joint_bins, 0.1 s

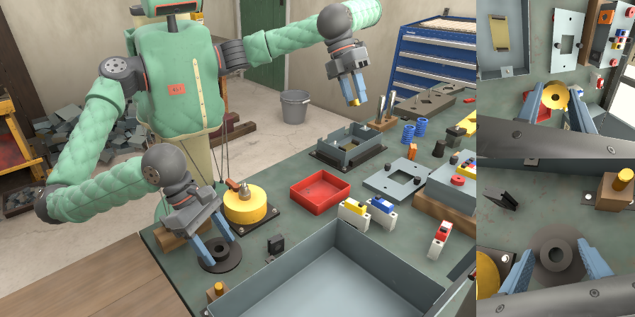R joints 61 33 -42 95 -121 89 9, 925 -162 24, 44 30 -85, 57 -82 0, 62. L joints 122 57 -104 114 -97 80 150, 773 299 200, 51 5 -86, 86 4 51, 35. Torso joints 467. Base. Camera 1376 -282 539, -78 31 -54, 40 91 -6

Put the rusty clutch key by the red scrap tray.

130 127 129 128 129 132 129 145 128 128 128 128 128 128 128 57 128 128 128 128
